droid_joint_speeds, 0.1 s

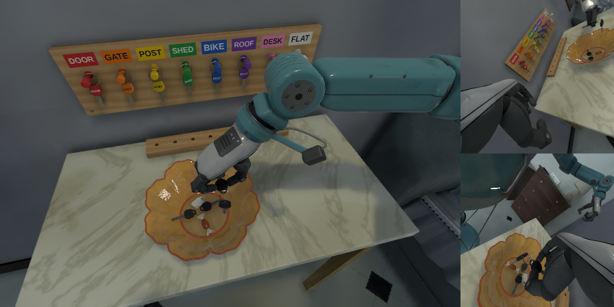R joints 98 42 -88 121 96 -55 -23, 401 -49 148, 10 1 -100, -14 99 0, 9, tips 18 29 107, 18 63 108, 6 43 66. L joints 115 90 -88 110 106 -70 -17, 451 400 238, -1 0 -100, -80 61 1, 20, tips 17 -22 106, 17 -72 108, 6 -44 74. Torso joints 233. Base. Head -13 49. Camera 175 -17 504, 64 -14 -75, -22 -98 0

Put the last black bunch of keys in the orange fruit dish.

[-0.31, -0.08, -0.11, -0.27, 0.14, 0.04, -0.28, 0.94, 0.000, 0.000, 0.000, 0.000, 0.000, 0.000, 0.000, 0.000, 0.000, 0.00, 0.01, 0.00, 0.00, 0.00, 0.00, -0.01, 0.79, 0.000, 0.000, 0.000, 0.000, 0.000, 0.000, 0.000, 0.000, 0.000, 0.001, 0.000, 0.000, 0.00, 0.00, 0.00]
